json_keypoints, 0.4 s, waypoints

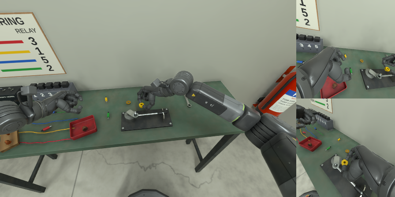R 469 47 956, -28 42 -87, 83 56 1, 9, tips 18 30 107, 18 62 109, 6 45 63, -10 43 56, -22 42 51. L 431 288 1001, 26 -72 -64, -94 -33 0, 17, tips 17 -25 106, 17 -69 108, 6 -44 74, -10 -40 66, -22 -40 59. Head 2 45. Camera 86 5 1405, 69 2 -72, 3 -100 0
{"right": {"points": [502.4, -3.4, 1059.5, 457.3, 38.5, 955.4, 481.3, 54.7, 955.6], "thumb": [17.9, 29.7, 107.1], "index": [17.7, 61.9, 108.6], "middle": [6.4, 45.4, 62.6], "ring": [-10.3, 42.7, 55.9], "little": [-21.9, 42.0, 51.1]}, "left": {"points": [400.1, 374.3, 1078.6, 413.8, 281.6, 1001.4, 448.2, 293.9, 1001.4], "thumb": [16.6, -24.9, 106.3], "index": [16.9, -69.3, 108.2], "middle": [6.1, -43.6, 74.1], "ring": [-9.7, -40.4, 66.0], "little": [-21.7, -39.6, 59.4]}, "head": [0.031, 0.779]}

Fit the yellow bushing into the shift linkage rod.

{"right": {"points": [493.8, 4.4, 1058.8, 452.3, 49.0, 954.9, 468.9, 60.2, 955.0], "thumb": [17.9, 38.4, 102.8], "index": [19.8, 51.0, 103.0], "middle": [6.4, 44.6, 63.2], "ring": [-10.5, 43.0, 55.7], "little": [-21.6, 42.0, 51.2]}, "left": {"points": [400.2, 374.1, 1078.6, 413.8, 281.4, 1001.4, 448.3, 293.7, 1001.5], "thumb": [16.6, -24.3, 106.2], "index": [16.6, -69.3, 108.1], "middle": [6.1, -43.7, 73.7], "ring": [-9.8, -40.4, 66.1], "little": [-21.3, -39.6, 58.8]}, "head": [0.030, 0.778]}
